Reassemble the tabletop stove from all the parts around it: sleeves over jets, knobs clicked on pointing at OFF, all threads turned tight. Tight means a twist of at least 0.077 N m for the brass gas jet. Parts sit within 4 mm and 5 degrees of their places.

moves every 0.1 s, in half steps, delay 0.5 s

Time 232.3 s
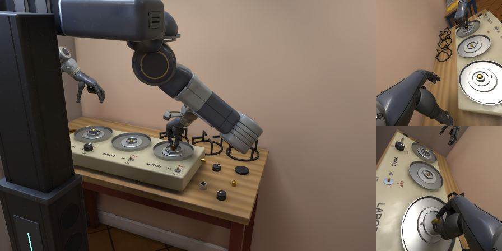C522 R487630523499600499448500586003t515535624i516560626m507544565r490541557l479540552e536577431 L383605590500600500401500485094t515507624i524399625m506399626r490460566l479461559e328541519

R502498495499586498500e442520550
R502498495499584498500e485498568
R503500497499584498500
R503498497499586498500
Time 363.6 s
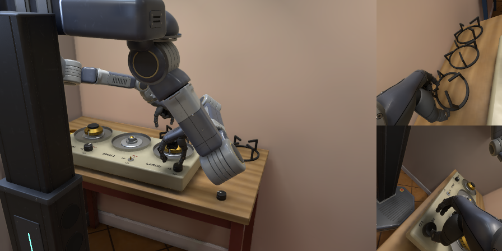C522 R488627487499600500402499519046t515517624i524577626m507577625r490540566l479539560e522587410 L473630582500600501414500448042t514493624i515414626m506456574r490460566l479461560e383560534

R499500498
R499506498
R497510499
R497510499
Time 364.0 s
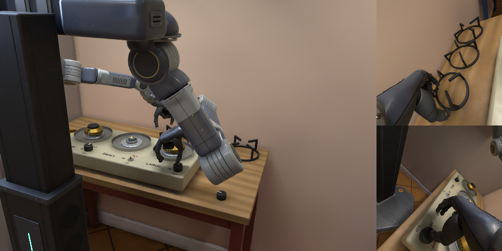C522 R485627488499600500402499520046t515517624i524577626m507577625r490540566l479539560e521587412 L473630582500600501414500448042t514493624i515414626m506456574r490460566l479461560e383560534

R499514498
R499520498500500500500
R499524498
R502528499
R502532499t501502501
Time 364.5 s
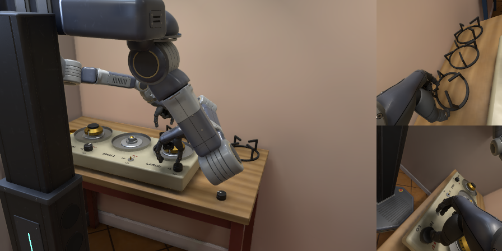C522 R485628488499600500402499520046t515516624i524577626m507577625r490540566l479539560e521587412 L473630582500600501414500448042t514493624i515414626m506456574r490460566l479461560e383560534

R502534499t501503501
R502500499501500502500
R504500499500500504500
hold
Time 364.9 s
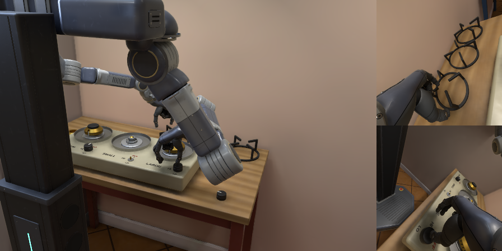C522 R484628488501600500402501520047t514515624i524577626m507577625r490540566l479539560e521587412 L473630582500600501414500448042t514493624i515414626m506456574r490460566l479461560e383560534

Rt499500500
Rt500499500
Rt500499500
R501500497501498504500t501498500i500501500m500501500 L499502498t500498500i500502500
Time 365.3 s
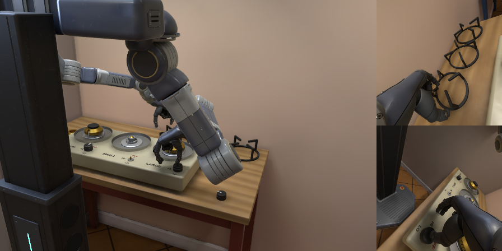C522 R484629488503600500402503520047t514515624i524577626m507577625r490540566l479539560e522587413 L473630582500600501414500448042t514493624i515414626m506456574r490460566l479461560e383561534

R511488496501492502500t501498500 L499512496t501495500i501504500l500500499
R524478491499484498500t501497500 L496522495500502500500t500498500i500502500
R539482485501476497500t500499500 L495526498t500496500i500503500
R552494480501470497500 L497526499t500501500i500499500
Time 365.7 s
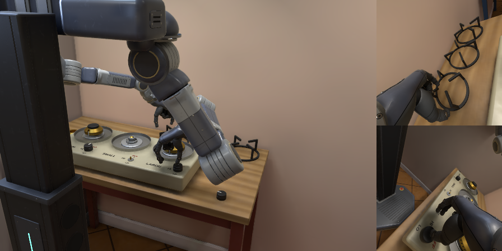C522 R485628488501600500402501520045t514517624i524577626m507577625r490540566l479539560e521588412 L473630582500600501414500448042t514493624i515414626m506456574r490460566l479461560e383561534

R560504477500466500500 L499528496
R560508477498464501500 L497526499499500498500l500500501
R558510478500466500500 L497522499
R558510478500466500500 L499516496
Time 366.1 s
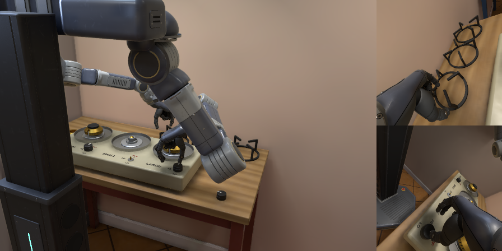C522 R487627488501600500401501516047t515516624i524578626m507578625r490540566l479539560e524586413 L473632582500600501414500449038t515490624i515417626m506456574r490460566l479461560e383562534

R558510478500466500500 L499506498
R558510478500466500500e531466514 L497500499
R558510478500466500500e540452515 Ll501500500
R558512478500466500500e538452515
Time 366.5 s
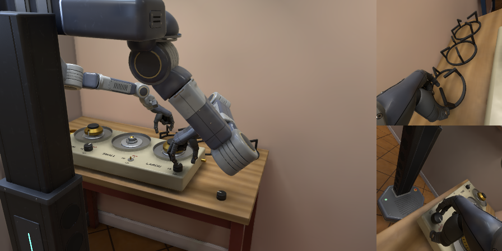C522 R500626483501600501401502490048t515515624i524578626m507578625r490540566l479539560e530580414 L473638582500600500414500449039t515490624i515416626m506456574r490460566l478461559e385565532

R556516478499466498500e526466518
R554522479499466498500e516478520
R550530481500466500500e512486521
R543538483500468500500e509492522
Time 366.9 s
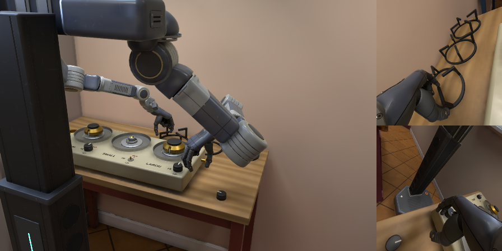C522 R513629479501600501406501465048t515515624i524578626m507578625r490540566l479539560e536575416 L473641582500600500414500449039t515490624i515416626m506456574r490460566l478461560e386566531

R530542488500472500500
R514538492500476500500
R503522497499486498500
R499506498
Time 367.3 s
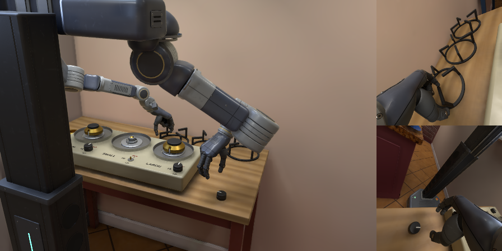C522 R526633474501600501418501442048t515515624i524578626m507578625r490540566l479539560e542567419 L473641582500600500414500449039t515490624i515416626m506456574r490460566l479461560e385566531

hold
hold
hold
hold
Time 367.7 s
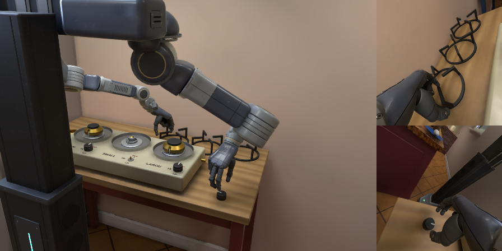C522 R533641472499600501433500426048t515515624i524578626m507578625r490540566l479539560e543566423 L473641582500600500414500449039t515490624i515416626m506456574r490460566l479461560e385566531

R496498500
hold
R496500500
hold
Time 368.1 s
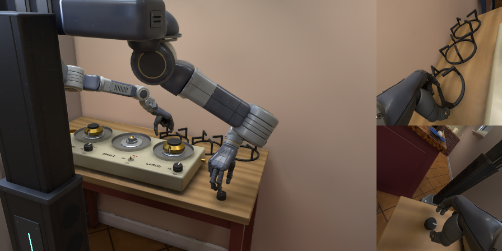C522 R534642471500600501434501425048t515515624i524578626m507578625r490540566l479539560e543566423 L473641582500600500414500449039t515490624i515416626m506456574r490460566l479461560e385566531

hold
hold
Lt500495500i500505500
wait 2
Lt500496500i500499500
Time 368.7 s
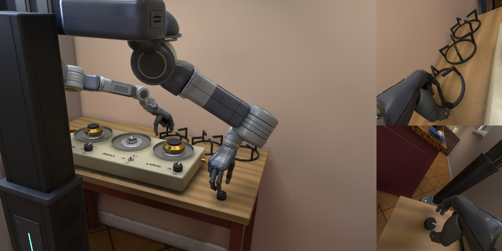C522 R533642472500600501434501425048t515515624i524578626m507578625r490540566l479539560e543566423 L473641582500600500414500449039t515490624i515416626m506456574r490460566l479461560e385566531

hold
Lt500501500
Lt501491499i501512499m500500499r500500499l500500499
L497498499t501480497i502524496m500500497r500500497l500500497
Lt502471493i503531492l501500497
R497498499 Lt502471493m500500497r500500497
L497496497t502468492i503530492m500500497r500500497l501499497
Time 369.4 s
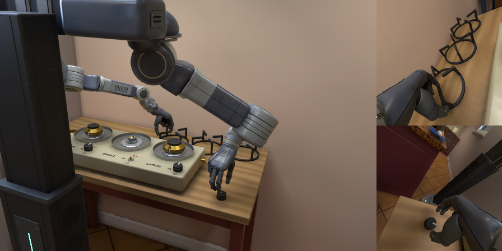C522 R533642472500600501434501425048t515515624i524578626m507578625r490540566l479539560e543566423 L473641582500600500414500449033t515485624i515419626m506456574r490460566l479461560e385566531

L497494497m500500497
L496480500m500500497r500500497
L496458500m500500497r500500497l500500498
L490434495500502500500e474470516
L479416491500504500500m500500497r500499498l500500498e460462520
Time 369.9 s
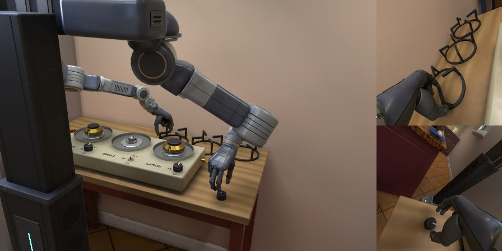C522 R533642472500600501434501425048t515515624i524578626m507578625r490540566l479539560e543566423 L473641582500600500414500449029t515484624i515423625m506456571r490460563l479461557e385566531

L460412485e441466514
L441420480500502500500e425474505
L424438476500502500500m500499498r499499499l500499499e417482496
L415454473499504498500e411488485
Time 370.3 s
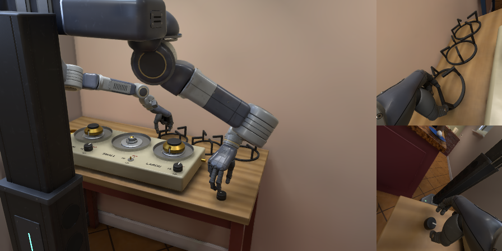C522 R533642472500600501434501425048t515515624i524578626m507578625r490540566l479539560e543566423 L472638582500600500414500449029t515483624i514423625m506456568r490460560l479460555e384565532

L407464471
L405472470500504500500r500499499l500499499
L407476470
L407476470e419494456
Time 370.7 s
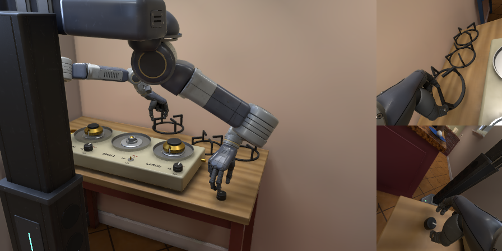C522 R533642472500600501434501425048t515515624i524578626m507578625r490540566l479539560e543566423 L465619579499600500413500451029t515483624i514423625m506456564r490459558l479460552e371557535

L407474470497502499500e421490451
L407474470497504499500e425492445
L407474470500504500500e430492441
L407474470500504500500e434492435
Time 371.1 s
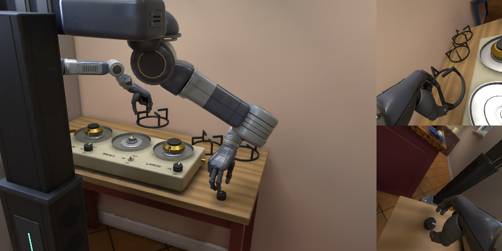C522 R533642472500600501434501425048t515515624i524578626m507578625r490540566l479539560e543566423 L448612574500600501412500453029t515483624i514423625m506455563r490459557l478459552e351556530

L407474470e439492431
L407474470500502500500e445490429
L407476470500504500500e452492426
L407478470e460494423
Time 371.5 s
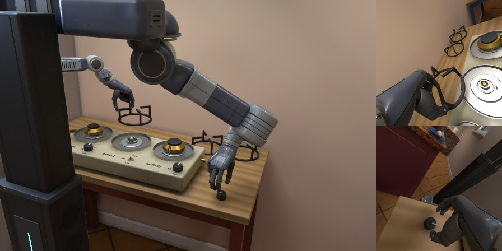C522 R533642472500600501434501425048t515515624i524578626m507578625r490540566l479539560e543566423 L425606567500600500411500454029t515483624i514423625m506455563r490458556l478458551e333554519

L409490471e469500426
L417508474499502498500e477508430
L439524481499504498500e489512449
L468532489
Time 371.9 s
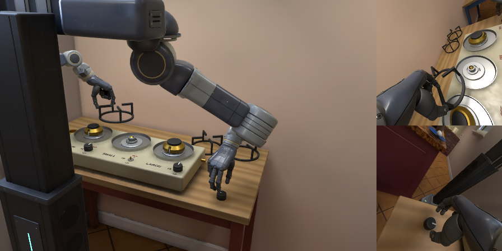C522 R533642472500600501434501425048t515515624i524578626m507578625r490540566l479539560e543566423 L405601561500600501410500456029t515483624i514423625m506455563r490458556l478458551e319552504

L489526494
hold
hold
hold
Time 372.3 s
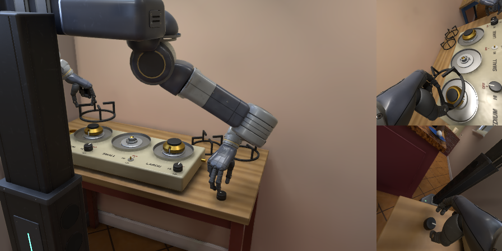C522 R533642472500600501434501425048t515515624i524578626m507578625r490540566l479539560e543566424 L388599556500600501409500458029t515483624i514423625m506455563r490458556l478458551e312553487

hold
L499498498
L499504498
L501514497499502498500
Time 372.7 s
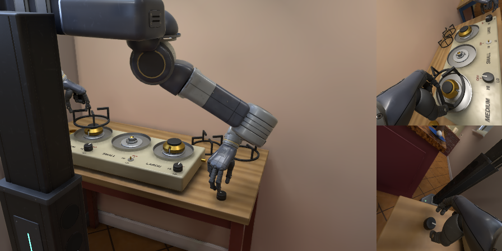C522 R533642472500600501434501425048t515515624i524578626m507578625r490540566l479539560e543566424 L381605554500600500409500459029t515483624i514423625m506455563r490458556l478458551e312555482

L503520497t501469492r500499499
L503524497497500499500
L501524497
L499522498499500498500
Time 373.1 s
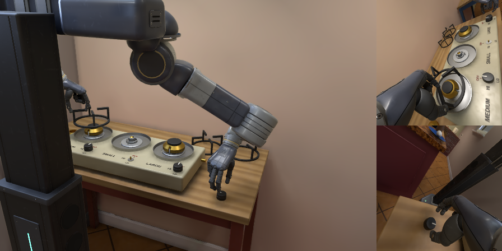C522 R533642472500600501434501425048t515515624i524578626m507578625r490540566l479539560e543566424 L381605553500600500409500459029t515483624i514423625m506455563r490458556l478458551e312555482

L499522498
L499524498
L499524498
L499522498
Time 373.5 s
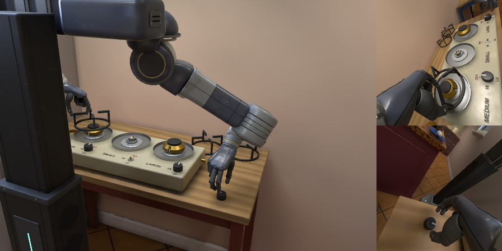C522 R533642472500600501434501425048t515515624i524578626m507578625r490540566l479539560e543566424 L382609553501600499409500460029t513483624i514423625m506455563r490457556l478458551e313557482

L499520498e503504503
L499516498
L499508498
hold
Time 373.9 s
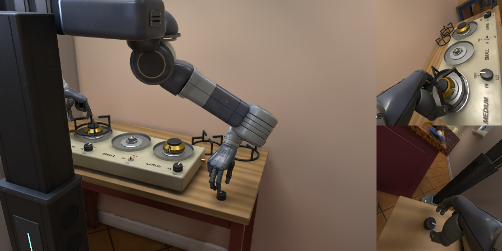C522 R533642472500600501434501425048t515515624i524578626m507578625r490540566l479539560e543566424 L382614553501600498408500460029t513483624i514423625m506455563r490457556l478458551e314561482

Lt504469492
hold
hold
hold
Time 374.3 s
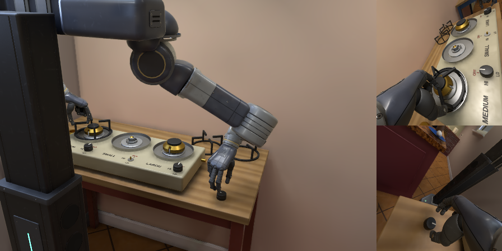C522 R533642472500600501434501425048t515515624i524578626m507578625r490540566l479539560e543566424 L382620554501600498409500460029t513483624i514423625m506455563r490457556l478458551e315562482

hold
L501498497
hold
hold
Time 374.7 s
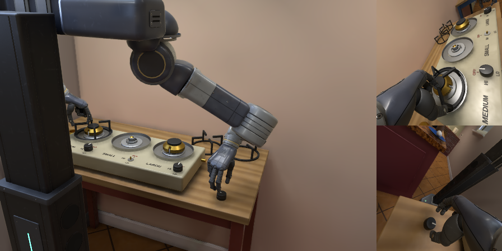C522 R533642472500600501434501425048t515515624i524578626m507578625r490540566l479539560e543566424 L382620553501600498409500460029t513483624i514423625m506455563r490457556l478458551e315562482

hold
R501510497501512502500t500503500i499498500m500498500 L499498498500500500500t501484497i502516497
R503520497501522502500t500509499i499495499m500495499r500501498l500501499 L499496498t499500500i500501500
R500524496500524500500t500504500i500497500m500498500r500501500l500501500 Lt500502500i500499500
R500526496500518500500t500499500i501500500 L499492498t500503500i500497500
R501526497500510500500i500502500r500500501l500500501 L496476506t500503500i500496500
R499524498 L488462518t501507500i500492500m500501503r500501502l500501501
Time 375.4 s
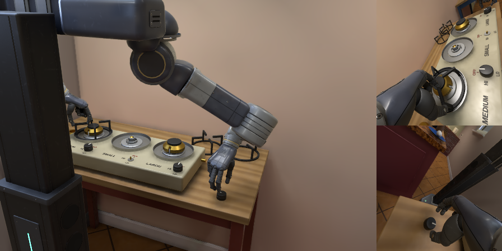C522 R533642472500600501434501425048t515515624i524578626m507578625r490540566l479539560e543566424 L382620553501600498409500460029t513483624i514423625m506455563r490457556l478458551e315562482

R497520499t500499500 L468470545t501514500i500486500m500501506r500502506l501503503
R497516499 L452486570500498500500t502520500i501482500r500501505l501502505
R500508500 L446504581500496500500t501520498i501482498m500500506r500501503e513492551
R500502500 L444518584502496499500m500500506r500501505l500500502e518496551
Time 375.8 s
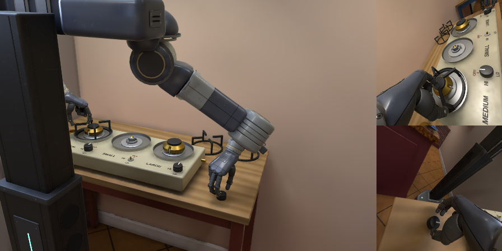C522 R533648471500600501423500437041t515519624i524575625m507576625r490541566l479540559e541570422 L382619554501600498409500460034t513487624i514420625m506455563r490457556l478458551e315562482

L444526582503496501500r500501505l500499503e523500553
L447532578503496501500e529504553
L449542573503494501500l500500503e535506557
L452554566
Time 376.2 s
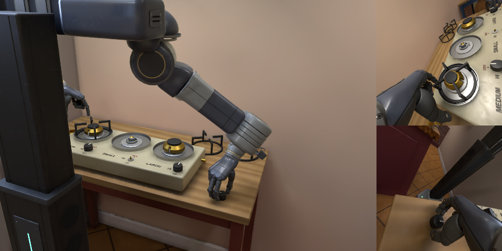C522 R533652471500600500422500437044t515517624i523576625m507576625r490541566l478539560e539572423 L374614565501600498409500459060t514504625i514402626m506456568r490459561l479461555e315559488

L464570550501496502500
L475580535503494503500
L486570518503494503500
L493550505
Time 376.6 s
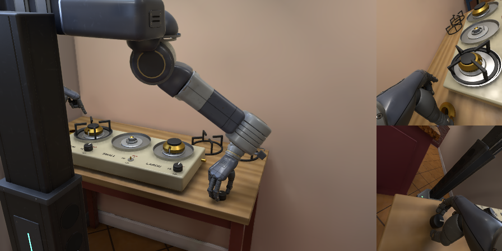C522 R533652471500600501422500437044t515517624i523576625m507576625r490541566l478539560e539572423 L363621583501600499410501456070t515513623i515398625m506456574r490460565l478460558e320559499

L497524499
hold
hold
L499498498500498500500
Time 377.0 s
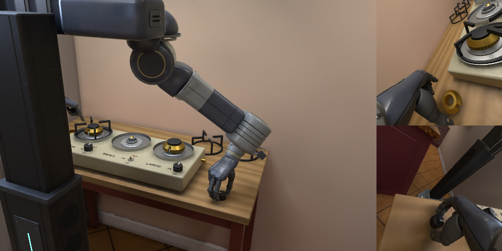C522 R533652472500600501422500437044t515517624i523576625m507576625r490541566l478539560e539572423 L356636594501600499412500453070t515513623i515398625m506456574r490460566l478461559e330563510

hold
hold
hold
hold
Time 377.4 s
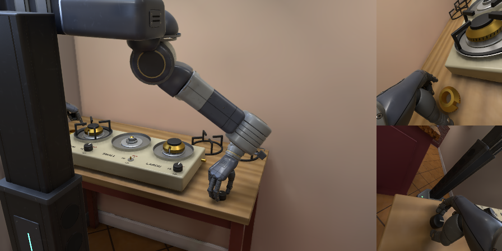C522 R533652471500600501422500437044t515517624i523576625m507576625r490541566l478539560e539572423 L355641594500600500412500452070t515513623i515398625m506456574r490460566l478461559e334566512

R501500497
hold
R501500497
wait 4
Rt500504500i500496500m500495500
Rt500505500
Rt500505500i500496500m500495500
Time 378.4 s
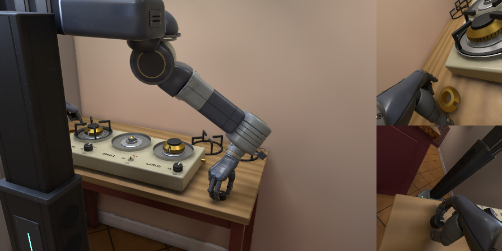C522 R533653471500600501422500437044t515517624i523576625m507576625r490541566l478539560e539572423 L355641594500600500413500451071t515513623i515398625m506456574r490460566l478461559e333566512

Rt500504500i500496500m500495500
Rt500504500i500496500m500495500
Rt500501500i500496500m500497500
Rt500499500i500496500m500500499
Ri500496500
Ri500495500
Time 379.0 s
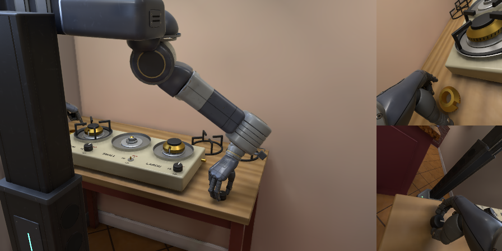C522 R533653471500600501422500437035t515521624i523573625m507571625r490541566l478539560e539572423 L355641594500600500413500451071t515513623i515398625m506456574r490460566l478461559e333566512

Rt500507499i500499500m500496500l501500499
Rt501513498i500498499m499494499r500500497l501500497
Rt501511498i500499499m500495499
R499496498500502500500t501510498i499497499r500500497
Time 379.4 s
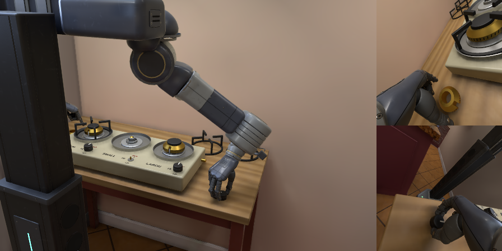C522 R533652471500600501422500437032t515521625i524568625m507569625r490541566l478539560e539572423 L355641594500600500413500451071t515513623i515398625m506456574r490460566l478461559e333566512

R499476496500510500500t501511498i499495499m500494498r500500497l500500498
R499450498502518499500l501500498e510484475
R496424500502526499500r500500497l501500498e510478466
R488406502500534500500r500500497l500501498e506480461
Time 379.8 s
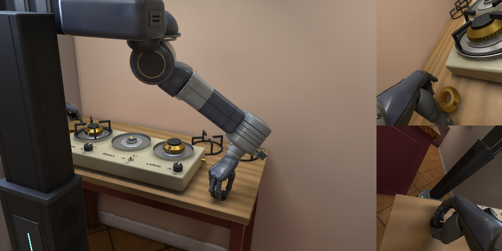C522 R533652471500600501422500437030t515523624i524567625m506568625r490541565l479539558e539572423 L355641594500600500413500451071t515513623i515398625m506456574r490460566l478461559e333566512

R467404509500536500500t500512497i499494498m500493497l500500498e499488464
R444416517500536500500t500514497m500492497r500501497l500500498e494500472
R421442528500538500500t501516496i499493498l500501498e486514486
R406466534501538502500t501517496m500492497r500501498l500501498e479528495 L499500498
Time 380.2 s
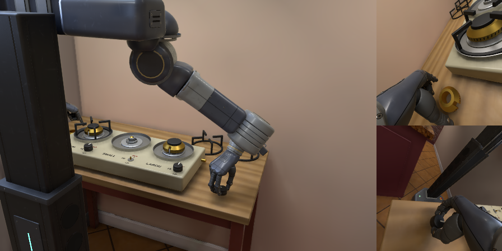C522 R533645471500600501417501444029t515523624i524567625m506568625r490541561l479540555e540570420 L355641594500600500413500451071t515513623i515397625m506456574r490460566l478461559e333566512

R398484535499538503500r500501498e475536501
R396494536500538500500l500501499e472540504
R396498536500536500500t501515497m499492498r499501499e469540508
R396498536501536502500t501516496m499492497r499501499e468538512
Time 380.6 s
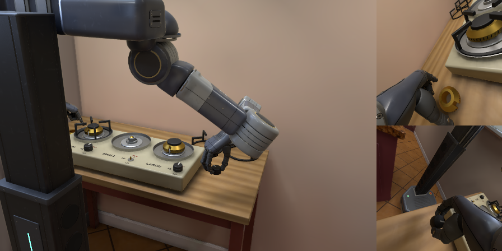C522 R525626474501600501405501469029t515523624i523567625m506568625r490541558l479540553e540567412 L355641594500600500413500451071t515513623i515397625m506456574r490460566l478461559e333566512

R395498534501538502500
R396498536500538500500r500501500
R396498536502538499500
R396498536503536501500
